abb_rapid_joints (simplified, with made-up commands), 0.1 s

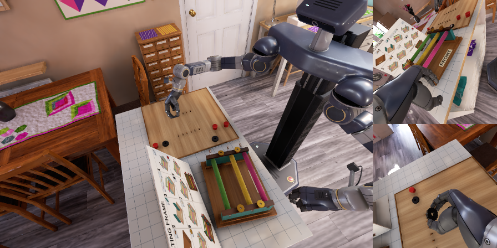R joints 62 73 -68 82 74 -76 84, 586 -300 977, 19 73 -65, 58 -62 -53, 29, tips 14 24 124, 24 68 125, 6 68 125, -10 43 56, -22 42 51. L joints 92 68 -69 102 98 -88 -43, 384 361 963, 0 0 -100, -64 77 0, 32, tips 15 -23 124, 24 -70 125, 6 -70 125, -10 -40 66, -21 -39 59. Torso joints 539. Base. Camera 805 379 1715, -25 -60 -76, -87 49 -10
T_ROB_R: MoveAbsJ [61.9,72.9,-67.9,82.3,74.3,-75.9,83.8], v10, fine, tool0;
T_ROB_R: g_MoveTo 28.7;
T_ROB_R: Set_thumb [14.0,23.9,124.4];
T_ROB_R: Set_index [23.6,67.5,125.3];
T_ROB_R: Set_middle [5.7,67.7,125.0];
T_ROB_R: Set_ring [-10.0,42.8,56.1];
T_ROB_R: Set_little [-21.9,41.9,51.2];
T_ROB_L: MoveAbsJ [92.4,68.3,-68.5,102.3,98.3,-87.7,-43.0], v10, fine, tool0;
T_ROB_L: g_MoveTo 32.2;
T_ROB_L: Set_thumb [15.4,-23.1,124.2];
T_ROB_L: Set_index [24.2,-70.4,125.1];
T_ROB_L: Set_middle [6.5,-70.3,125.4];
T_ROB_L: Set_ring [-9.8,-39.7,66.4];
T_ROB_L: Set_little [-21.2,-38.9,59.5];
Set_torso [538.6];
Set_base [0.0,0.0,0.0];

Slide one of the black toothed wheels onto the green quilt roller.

T_ROB_R: MoveAbsJ [63.7,66.5,-68.1,90.4,74.5,-72.9,91.1], v400, fine, tool0;
T_ROB_R: g_MoveTo 14.0;
T_ROB_R: Set_thumb [15.9,45.1,119.1];
T_ROB_R: Set_index [21.9,56.0,122.2];
T_ROB_R: Set_middle [5.7,57.9,121.2];
T_ROB_R: Set_ring [-10.1,42.9,55.8];
T_ROB_R: Set_little [-21.3,41.5,51.2];
T_ROB_L: g_MoveTo 31.8;
T_ROB_L: Set_thumb [15.9,-22.8,124.2];
T_ROB_L: Set_index [24.1,-69.6,125.8];
T_ROB_L: Set_ring [-9.8,-39.8,66.5];
T_ROB_L: Set_little [-20.9,-39.1,58.6];
Set_base [-0.1,-0.1,0.0];
